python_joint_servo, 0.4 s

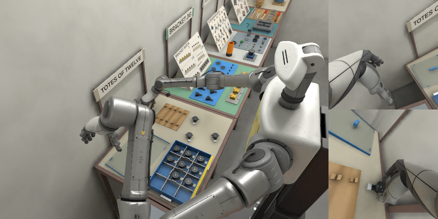R joints 47 34 -39 53 81 -49 -56, 785 -293 34, 15 -4 -99, 53 84 5, 26, tips 14 21 134, 16 80 135, 7 47 79, -11 44 70. L joints 55 66 -21 126 67 -102 57, 601 306 490, 0 0 -100, -100 0 0, 104, tips 9 10 133, 25 -112 135, 6 -113 135, -11 -113 131. Torso joints 831. Base. Camera 185 668 1133, 32 -64 -70, -91 -41 -3
right.servo_j([0.815, 0.595, -0.681, 0.927, 1.406, -0.851, -0.970])
right.gripper.move(0.026)
right.move_thumb(0.014, 0.021, 0.134)
right.move_index(0.016, 0.080, 0.135)
right.move_middle(0.007, 0.047, 0.079)
right.move_ring(-0.011, 0.044, 0.070)
left.servo_j([0.968, 1.158, -0.371, 2.196, 1.177, -1.789, 0.992])
left.gripper.move(0.104)
left.move_thumb(0.009, 0.010, 0.133)
left.move_index(0.025, -0.112, 0.135)
left.move_middle(0.006, -0.113, 0.135)
left.move_ring(-0.011, -0.113, 0.131)
torso.move(0.831)
base.move(0.000, 0.000, 0.000)

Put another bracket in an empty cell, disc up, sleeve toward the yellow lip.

right.servo_j([0.818, 0.581, -0.679, 0.895, 1.415, -0.844, -0.997])
right.gripper.move(0.027)
right.move_thumb(0.014, 0.020, 0.134)
right.move_middle(0.007, 0.048, 0.080)
right.move_ring(-0.011, 0.043, 0.071)
